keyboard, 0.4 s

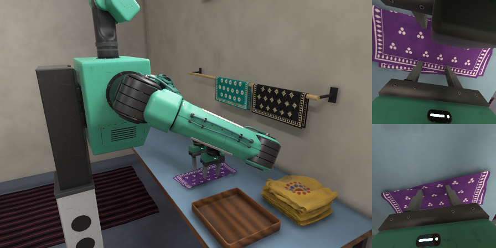R 107 609 1063, -6 99 10, -89 -1 -46, 60. L 62 612 1148, 4 99 -12, -89 -1 -45, 60. Base. Camera 637, -1 31 95, 100 3 0

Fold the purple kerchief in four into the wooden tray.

R> f10 L> f10
